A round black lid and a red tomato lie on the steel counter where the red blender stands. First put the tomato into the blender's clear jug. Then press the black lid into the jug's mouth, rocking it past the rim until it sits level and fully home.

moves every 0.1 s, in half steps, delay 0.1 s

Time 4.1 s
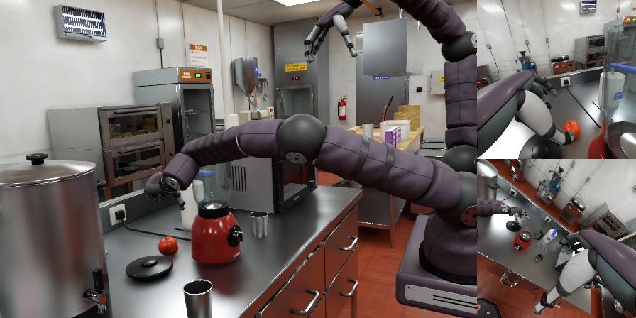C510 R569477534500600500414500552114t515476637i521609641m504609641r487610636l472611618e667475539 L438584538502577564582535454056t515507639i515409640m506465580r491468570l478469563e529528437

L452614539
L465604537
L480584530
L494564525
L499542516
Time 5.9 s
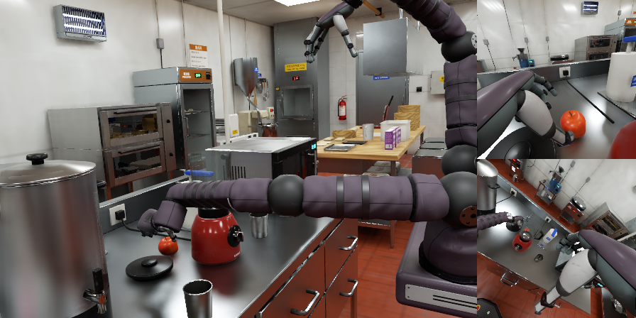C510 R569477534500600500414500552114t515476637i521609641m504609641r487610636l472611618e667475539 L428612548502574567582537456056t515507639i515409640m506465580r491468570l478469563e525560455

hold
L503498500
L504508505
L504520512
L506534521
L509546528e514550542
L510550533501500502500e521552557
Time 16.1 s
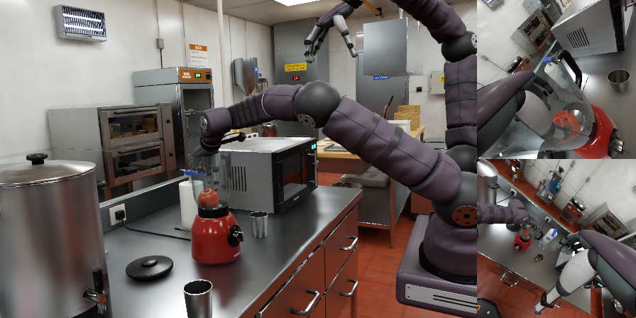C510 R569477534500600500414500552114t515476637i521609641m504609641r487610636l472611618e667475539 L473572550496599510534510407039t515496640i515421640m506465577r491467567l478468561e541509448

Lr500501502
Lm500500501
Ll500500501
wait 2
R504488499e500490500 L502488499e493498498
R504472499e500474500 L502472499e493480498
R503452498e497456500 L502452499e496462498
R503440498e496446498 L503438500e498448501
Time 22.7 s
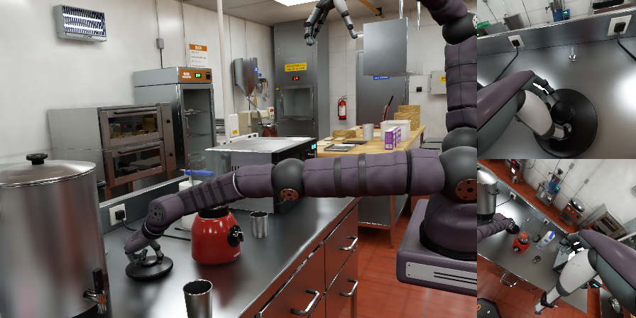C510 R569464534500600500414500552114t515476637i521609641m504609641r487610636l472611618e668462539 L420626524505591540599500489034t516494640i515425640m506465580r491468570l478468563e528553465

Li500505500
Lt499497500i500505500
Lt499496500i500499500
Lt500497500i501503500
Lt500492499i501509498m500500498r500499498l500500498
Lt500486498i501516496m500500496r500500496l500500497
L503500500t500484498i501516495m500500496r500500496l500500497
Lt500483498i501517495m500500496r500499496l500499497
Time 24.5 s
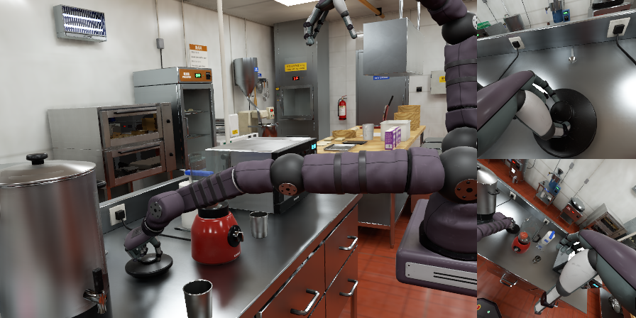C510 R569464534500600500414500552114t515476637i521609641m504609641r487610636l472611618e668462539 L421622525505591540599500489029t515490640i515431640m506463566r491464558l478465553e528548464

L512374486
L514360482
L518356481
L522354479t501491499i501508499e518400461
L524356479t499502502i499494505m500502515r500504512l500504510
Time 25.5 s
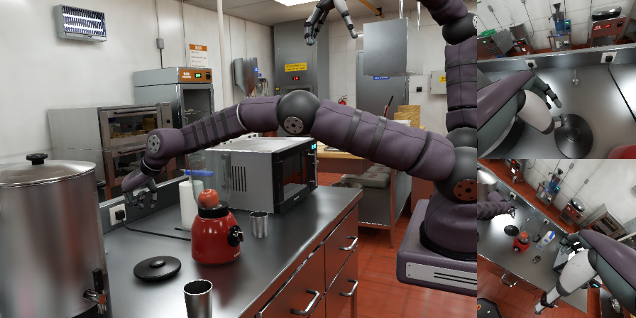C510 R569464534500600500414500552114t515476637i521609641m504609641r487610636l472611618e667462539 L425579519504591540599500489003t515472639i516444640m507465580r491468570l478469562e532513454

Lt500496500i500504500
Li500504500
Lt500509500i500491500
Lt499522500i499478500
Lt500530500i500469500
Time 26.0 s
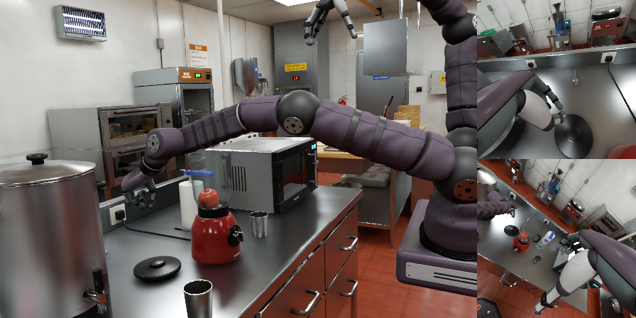C510 R569464534500600500414500552114t515476637i521609641m504609641r487610636l472611618e667462539 L425579519504591540599500489000t515469639i516447640m506465580r491468570l478469563e532513454

Li500479500
Li500490500
hold
hold
hold
L504516502498504501500t500499500i500501500
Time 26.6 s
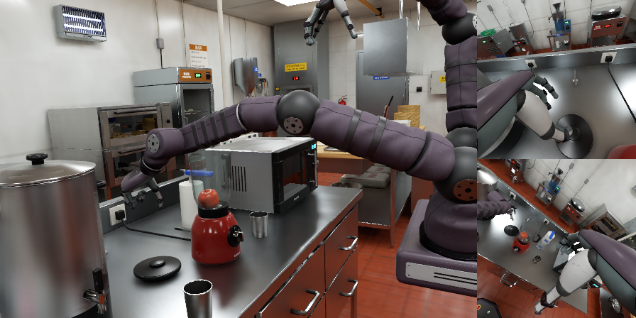C510 R569464534500600500414500552114t515476637i521609641m504609641r487610636l472611618e667462539 L425579519504591540599500489044t515499639i515417641m506465580r491468570l478469563e532513454

L506534505496508501500
L507560510491514502500
L507574512488520504500
L508586514485526506500
L509596516482530506500
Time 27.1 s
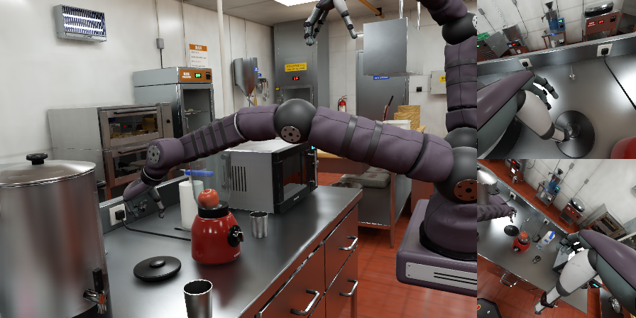C510 R569464534500600500414500552114t515476637i521609641m504609641r487610636l472611618e667462539 L426589520506593535598500481043t515498639i515418641m506465580r491468570l478469563e530518455

L509598516482532506500
L509600516482532506500
L508592511484528505500
L508580507488522504500
L505562504492514503500
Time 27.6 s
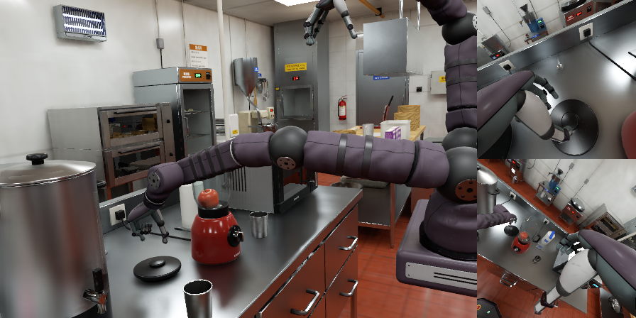C510 R569464534500600500414500552114t515476637i521609641m504609641r487610636l472611618e667462539 L427609523509597522592500460043t515498639i515418641m506465580r491468570l478469563e527533459

L504544502
L504526502
L504512502
hold
hold
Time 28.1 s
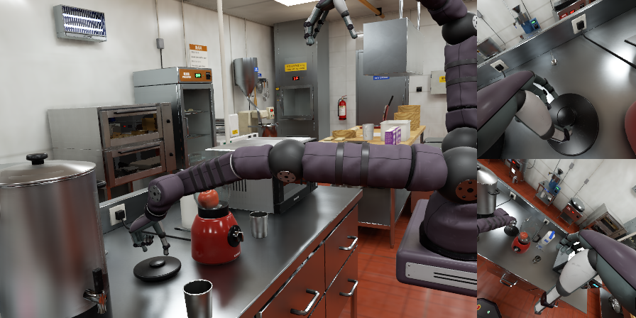C510 R569464534500600500414500552114t515476637i521609641m504609641r487610636l472611618e667462539 L427617523509598519590500456043t515498639i515418641m506465580r491468570l478469563e527540461

hold
L502510499
L499522498
L499536498
L502542499
L503540498
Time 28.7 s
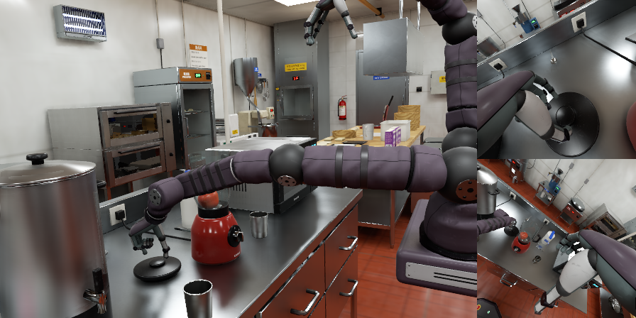C510 R569464534500600500414500552114t515476637i521609641m504609641r487610636l472611618e667462539 L427620523509598519590500456043t515498639i515418641m506465580r491468570l478469563e527544462

L503530498
L502518499
hold
hold
hold
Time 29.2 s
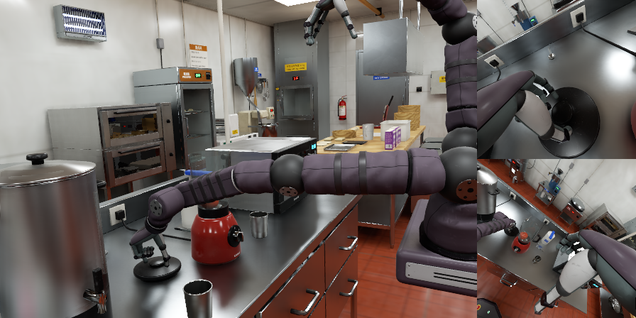C510 R569464534500600500414500552114t515476637i521609641m504609641r487610636l472611618e667462539 L427626523509598519590500456043t515499639i515418641m506465580r491468570l478469563e528550464

hold
hold
Lt500496500i500505500
hold
Li500505500
Li500505500
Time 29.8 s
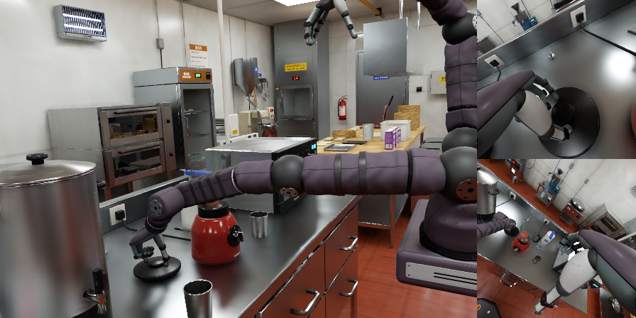C510 R569464534500600500414500552114t515476637i521609641m504609641r487610636l472611618e667462539 L427626523509598519590500456038t516496639i515422641m506465580r491468570l478469563e528550464

Lt500498500i500505500
Lt500497500i500505500
Lt500496500i500505500
Lt499501500i500505500
Li500505500
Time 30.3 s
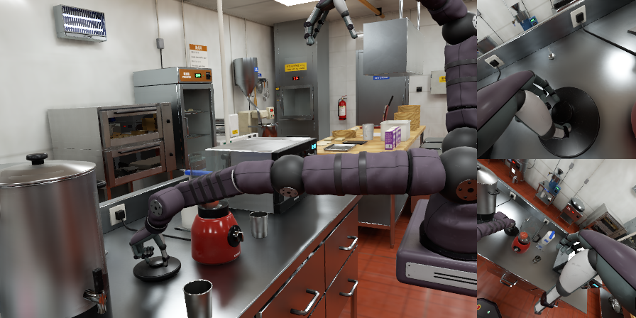C510 R569464534500600500414500552114t515476637i521609641m504609641r487610636l472611618e667462539 L427626523509598519590500456032t516493639i515429641m506465580r491468570l478469563e528550464

Lt500499500i500501499
Lt500489500i500508498m500500498r500500499l500499499
Lt501481499i501515496m500500496r500500496l500500497
Lt501477497i502521493m500500496l500500497
Lt501479497m500500496r500500496l500499497
Lt501478497i502522493m500500496r500499496l500499497
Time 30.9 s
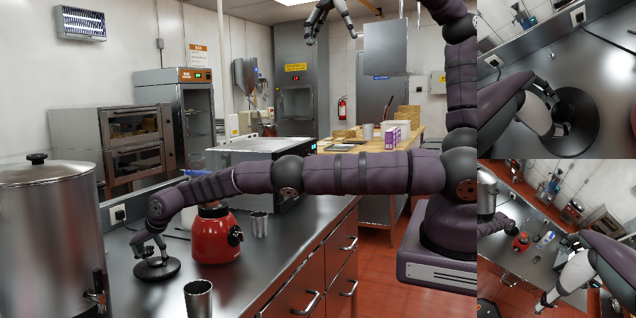C510 R569464534500600500414500552114t515476637i521609641m504609641r487610636l472611618e667462539 L427626523509598519590500456028t516491640i515431640m506465576r491467566l478468559e528550464

Lm500500496l500499497
Lm500500496r500499497l500499497
Lm500500496r500499497l500499497
hold
L504490499m500499497r500499497l500499497
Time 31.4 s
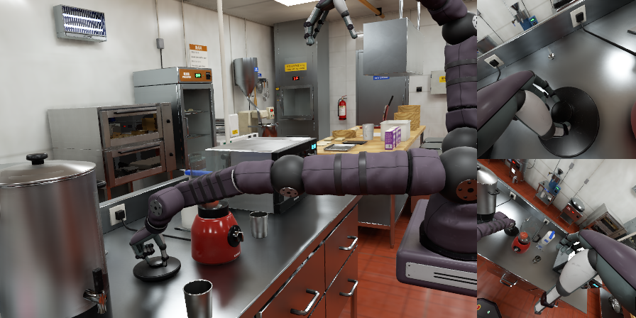C510 R569464534500600500414500552114t515476637i521609641m504609641r487610636l472611618e667462539 L427626523509598519590500456028t516491640i515431640m507465569r491466560l478466554e528550464

L503476498
L502452499
L500426497m500499498r500498499l499499500
L502402496500498500500
L504382492
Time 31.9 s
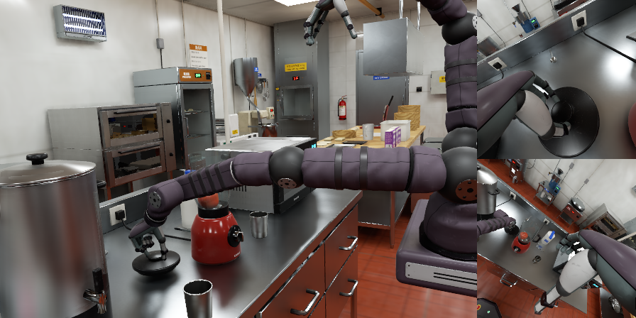C510 R569464534500600500414500552114t515476637i521609641m504609641r487610636l472611618e667462539 L427619523509598519590500456029t516491640i515431640m507463566r491464558l477465552e527545462

L506368491500496500500
L507360490500494500500
L509356488500492500500
L510352487500492500500e517422482
L512352486500490500500e518426487
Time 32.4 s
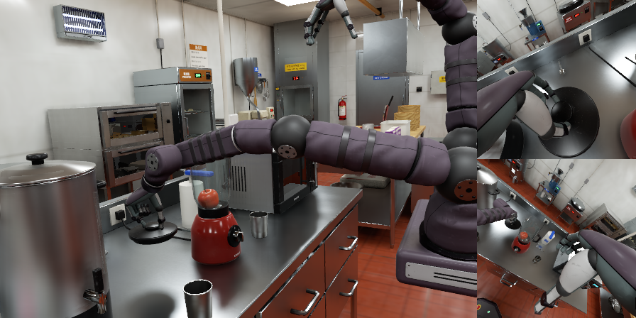C510 R569464534500600500414500552114t515476637i521609641m504609641r487610636l472611618e667462539 L427592521508598519592500460029t516491640i515431640m507463565r491463557l477465552e528527458

L515352486500490500500e520432490
L519354488499490498500e524440495
L524354492499490498500
L530354497500490500500
L537356502500490500500
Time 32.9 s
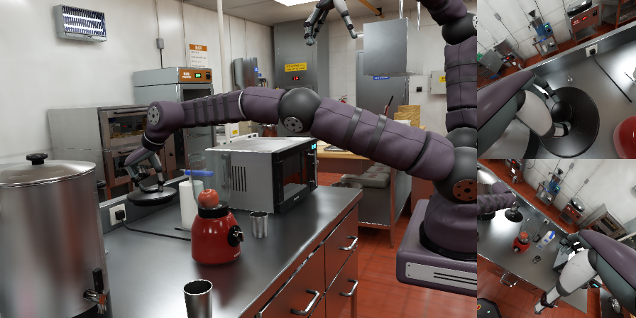C510 R569464534500600500414500552114t515476637i521609641m504609641r487610636l472611618e667462539 L430563519507598520594500467029t516491640i515431640m507463565r491463557l477465552e533512456

L546360511500490500500
L556366521500490500500
L568378534500490500500
L582390549500490500500
L594412562500490500500
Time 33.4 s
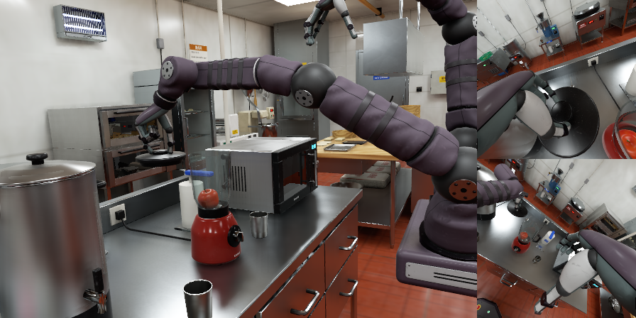C510 R569464534500600500414500552114t515476637i521609641m504609641r487610636l472611618e667462539 L440536523505598520596500473029t516491640i515431640m507463565r491463557l477465552e541499457

L601432574500490500500
L604456582499492498500t500478497
L603478587499494498500
L598496584499494498500
L585508573
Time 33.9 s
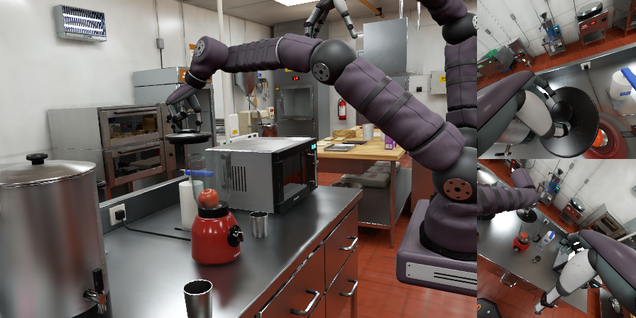C510 R569464534500600500414500552114t515476637i521609641m504609641r487610636l472611618e667462539 L460526539505598520598500479029t515491640i515431640m507463565r491463557l477465552e552487460

L566516558
L549520541
L529518526
L518512514
hold
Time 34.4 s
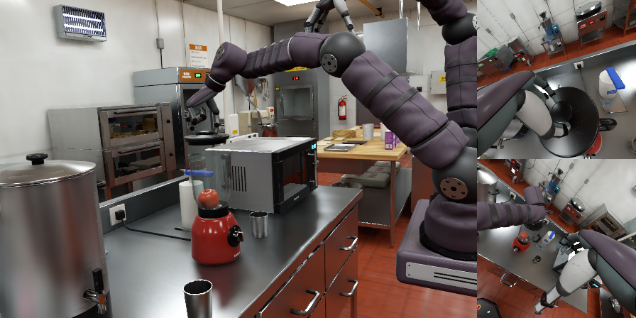C510 R569464535500600500414500552114t515476637i521609641m504609641r487610636l472611618e667462539 L471529549504598520598500481029t515491640i515431640m507463565r491463557l477465552e558483463

hold
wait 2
L503502498
L503506498
L505510496
L505512496
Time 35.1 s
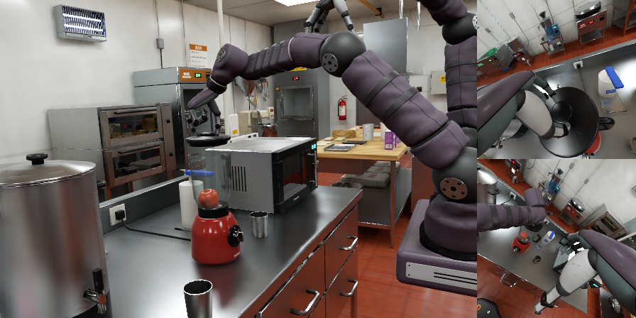C510 R569464535500600500414500552114t515476637i521609641m504609641r487610636l472611618e667462539 L471530549504598520598500481029t515491640i515431640m507463565r491463557l477465552e558483463

L503512498
L503512498e495502494
L502514499
L503514498
L502514499
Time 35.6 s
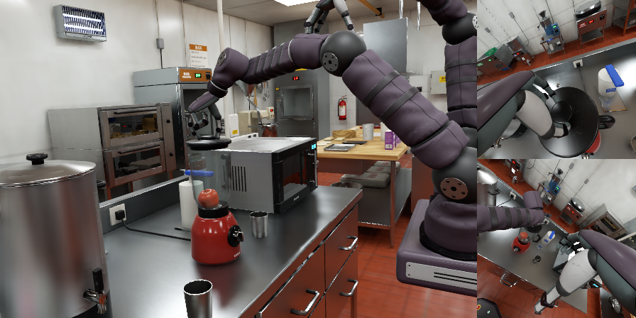C510 R569464535500600500414500552114t515476637i521609641m504609641r487610636l472611618e667462539 L472533549504598520598500481029t515491640i515431640m507463565r491463557l477465552e558483462

L503512498
L502512499501500502500
L503512498501500504500
L503512498500500507500
L506512498502500509500
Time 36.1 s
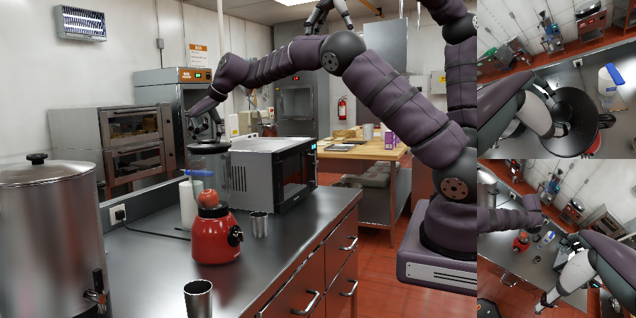C510 R569464535500600500414500552114t515476637i521609641m504609641r487610636l472611618e667462539 L472536549504598521598500481029t515491640i515431640m507463565r491463557l477465552e558482461

L506510498503500510500
L502508499501500502500
L500508500500500493500
L494508499496500485500
L494510499496500481500
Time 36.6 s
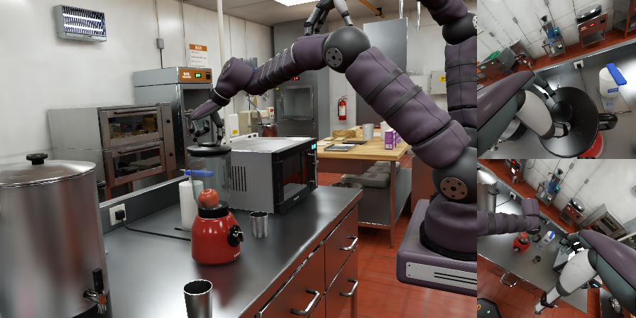C510 R569464534500600500414500552114t515476637i521609641m504609641r487610636l472611618e667462539 L472538549501598521598503481029t515491640i515432640m507463565r491463557l477465552e559481460

L499514498498500487500i502520494
L503516500500500497500
L507516500500500507500
L509518498501500512500
L507520500499500506500
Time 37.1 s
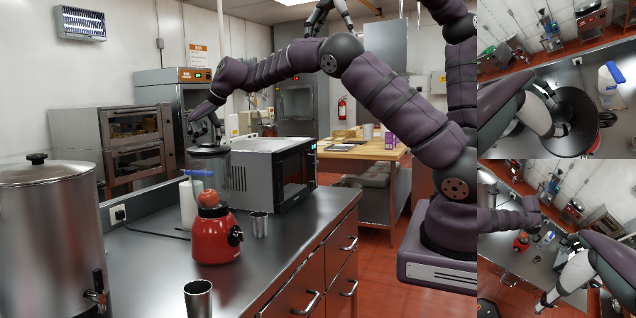C510 R569464534500600500414500552114t515476637i521609641m504609641r487610636l472611618e667462539 L471539549505598521598499481030t515492640i515432639m507463565r491463557l477465552e557483462

L503522500499500498500
L501524502
L501526502499500496500
L501530502i503521494
L501530502
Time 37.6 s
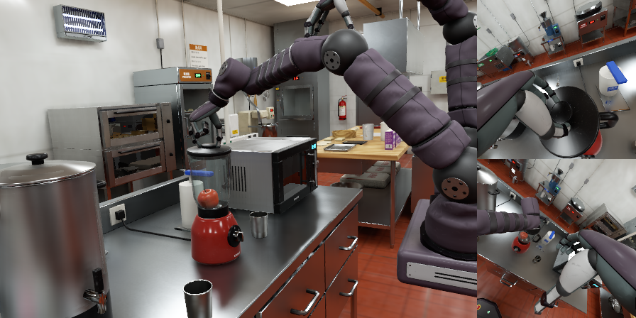C510 R569464534500600500414500552114t515476637i521609641m504609641r487610636l472611618e667462539 L472540549503598521598501481030t515492640i514432640m507463565r491463557l477465552e558482461

L502530503
L502530503
hold
hold
L502530503500500503500
L505532504499500506500
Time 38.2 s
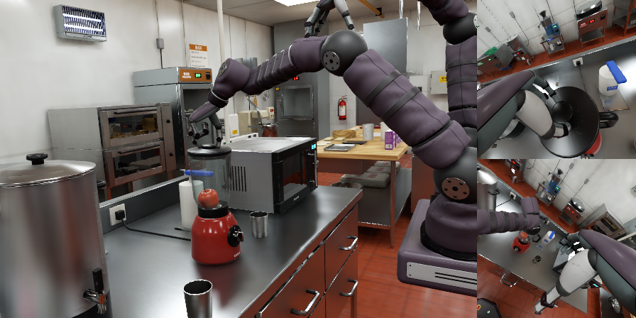C510 R570464534500600500414500552114t515476637i521609641m504609641r487610636l472611618e667462539 L472540549504598521598500481030t515492640i516432640m507463565r491463557l477465552e558483461

L504534502500502503500
L502536503499502498500
L500536503497500492500
L498538504496500491500
L501538504498500497500
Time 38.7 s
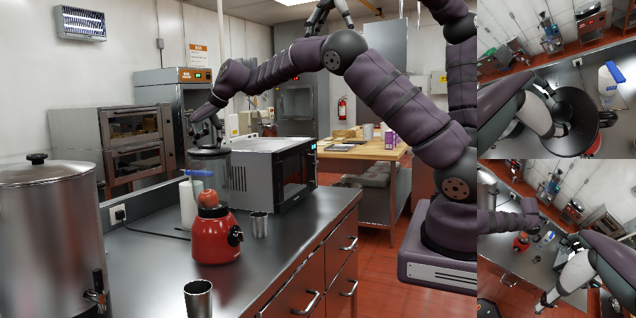C510 R570464534500600500414500552114t515476637i521609641m504609641r487610636l472611618e667462539 L472540549504598521598500481029t516491640i516431640m507463565r491463557l477465552e558483461

L502538503500500503500
hold
L502540503498500504500
L502542503
L502544503
hold
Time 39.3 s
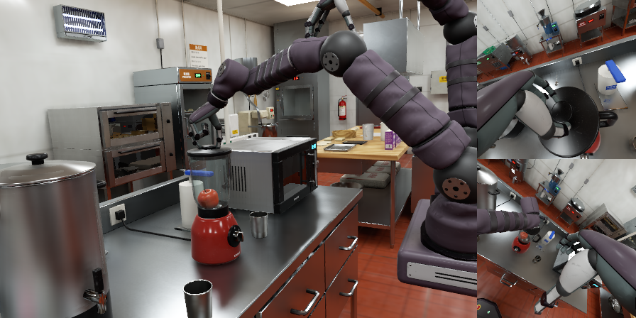C510 R570464534500600500414500552114t515476637i521609641m504609641r487610636l472611618e667462539 L472541549505598521598499481029t516491640i516431640m507463565r491463557l477465552e557483461

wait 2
L502534503t500489499i500511497
L502522503t499500500i500501500
L502510503t500502500i500498500
L502498503t500505500i500496500
L502488503t500511500i500488500m500501504r500502503l500501502
L503478500t500519499i500478500m500502508r500502506l501503506
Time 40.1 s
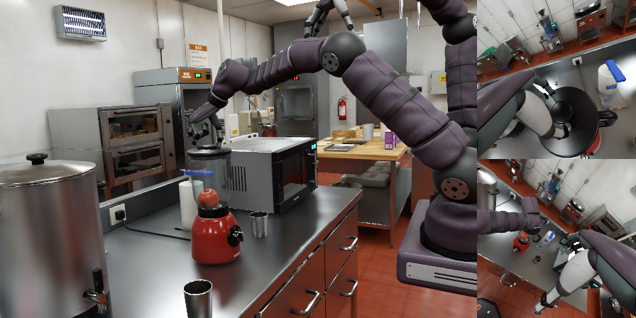C510 R569464535500600500414500552114t515476637i521609641m504609641r487610636l472611618e667462539 L472541549505598520598499481034t516494639i515427640m507463565r491463557l477465552e558483461

L505458496m500503509r500502506l501503507
L507440492t499503500i500493500m500500508r500501507l501501506
L514422489t500496501i500501501m500500506r500502506l500501504
L524410482t500496501r500502505
L537402472i500502500m500500502
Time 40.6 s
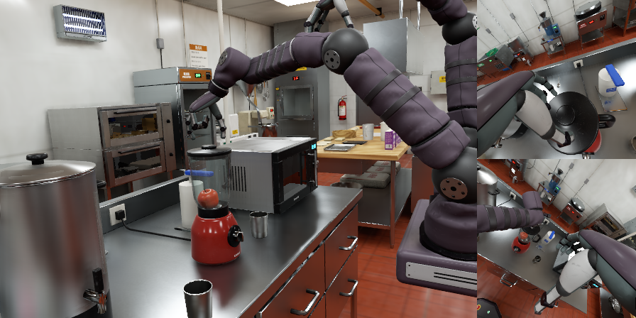C510 R569464534500600500414500552114t515476637i521609641m504609641r487610636l472611618e667462539 L473531548504598520598500481055t515507640i515409641m507465578r491467568l478468562e559482461

L547404462l500500501
L552416456
L550432457
L543452465
L534468472
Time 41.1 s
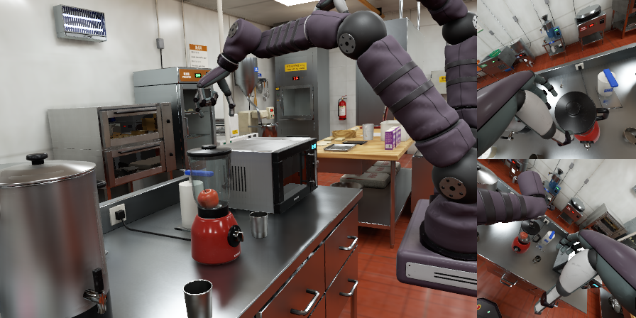C510 R569464534500600500414500552114t515476637i521609641m504609641r487610636l472611618e667462539 L482514541503598521598501481053t515506640i515411641m506465579r491468570l478468563e565475454

L524482482
L514490489
hold
hold
hold
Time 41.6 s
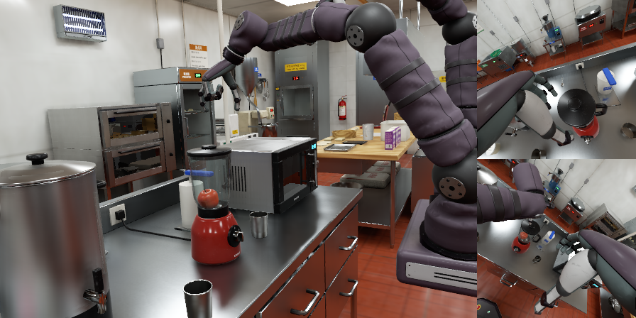C510 R569464535500600500414500552114t515476637i521609641m504609641r487610636l472611618e667462539 L485510538504598520598500481053t515506640i515411641m506465579r491468570l478468563e569472450

hold
hold
hold
hold
hold
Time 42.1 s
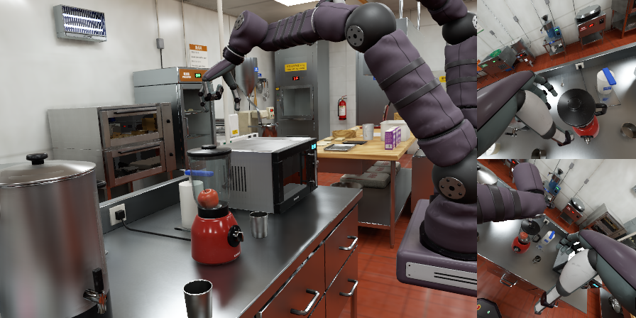C510 R569464534500600500414500552114t515476637i521609641m504609641r487610636l472611618e667462539 L485510538504598520598500481053t515506640i515411641m506465579r491468570l478468563e569472450

hold
hold
hold
hold
hold
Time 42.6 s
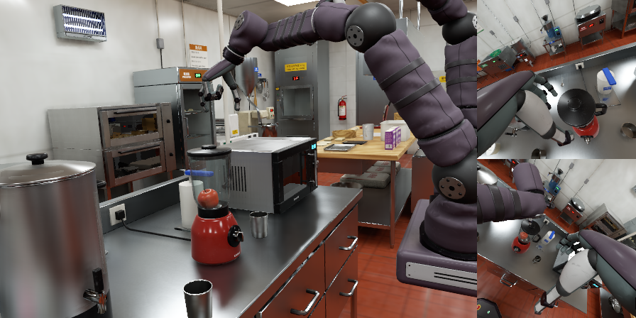C510 R569464534500600500414500552114t515476637i521609641m504609641r487610636l472611618e667462539 L485510538504598520598500481053t515506640i515411641m506465579r491468570l478468563e569472450

done
